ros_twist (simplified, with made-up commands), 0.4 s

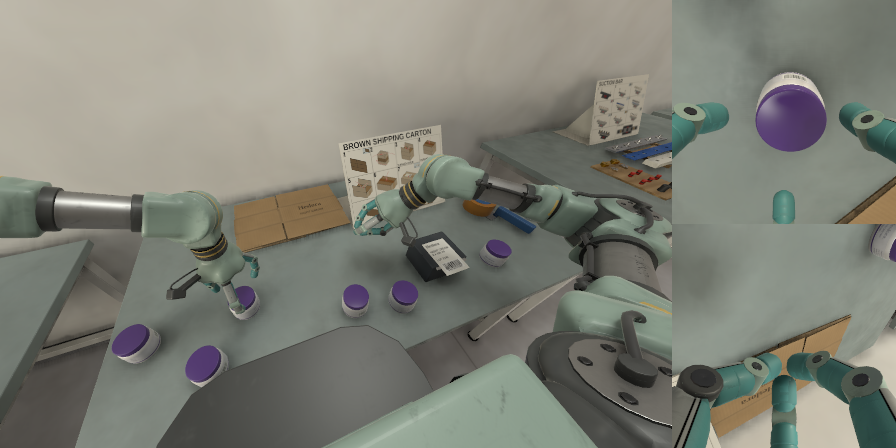R 470 -236 164, 33 56 -76, 38 66 65, 6, tips 0 -11 146, 9 6 147, -10 6 147. L 440 97 107, 0 0 -100, 41 91 0, 86, tips 0 51 147, 44 -26 147, -44 -26 147. Base. Head -20 44. Camera 103 -30 593, 67 -25 -70, -35 -94 0

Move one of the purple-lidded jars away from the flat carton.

right_twist: {linear: {x: 0.000, y: 0.000, z: 0.000}, angular: {x: 0.00, y: 0.00, z: 0.00}}
right_gripper: {position: 0.006}
right_thumb: {thumb_x: 0.000, thumb_y: 0.000, thumb_z: 0.000}
right_index: {index_x: 0.000, index_y: 0.000, index_z: 0.000}
right_middle: {middle_x: 0.000, middle_y: 0.000, middle_z: 0.000}
left_twist: {linear: {x: 0.009, y: 0.006, z: -0.055}, angular: {x: 0.01, y: -0.02, z: 0.00}}
left_gripper: {position: 0.079}
left_thumb: {thumb_x: 0.000, thumb_y: -0.011, thumb_z: -0.001}
left_index: {index_x: -0.011, index_y: 0.007, index_z: -0.001}
left_middle: {middle_x: 0.011, middle_y: 0.007, middle_z: -0.001}
cmd_vel: {linear: {x: 0.000, y: 0.000}, angular: {z: 0.000}}
head: {pan: 0.00, tilt: 0.00}
